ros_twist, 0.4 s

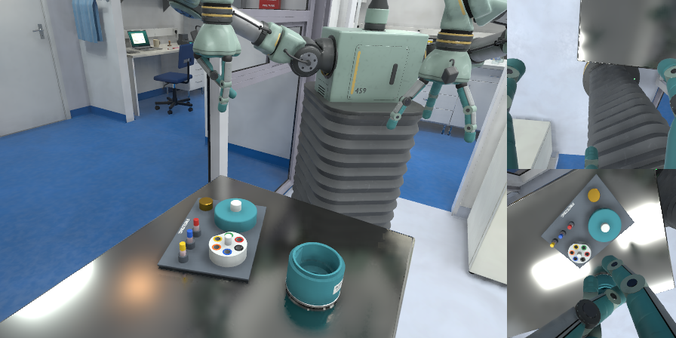R 366 -487 329, 0 0 -100, 0 100 0, 33, tips 0 33 130, 15 14 156, -17 9 156. L 451 -44 307, 0 0 -100, 0 -100 0, 142, tips 0 82 147, 71 -41 147, -71 -41 147. Base. Camera 1069 -500 517, -88 13 -45, 12 99 5

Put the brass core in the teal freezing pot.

right_twist: {linear: {x: -0.045, y: -0.014, z: -0.107}, angular: {x: 0.04, y: -0.01, z: 0.38}}
right_gripper: {position: 0.030}
right_thumb: {thumb_x: 0.000, thumb_y: 0.000, thumb_z: 0.000}
right_index: {index_x: 0.000, index_y: 0.000, index_z: 0.000}
right_middle: {middle_x: 0.002, middle_y: -0.001, middle_z: -0.001}
left_twist: {linear: {x: 0.000, y: 0.000, z: 0.000}, angular: {x: 0.00, y: 0.00, z: 0.00}}
left_gripper: {position: 0.142}
left_thumb: {thumb_x: 0.000, thumb_y: 0.000, thumb_z: 0.000}
left_index: {index_x: 0.000, index_y: 0.000, index_z: 0.000}
left_middle: {middle_x: 0.000, middle_y: 0.000, middle_z: 0.000}
cmd_vel: {linear: {x: 0.000, y: 0.000}, angular: {z: 0.000}}
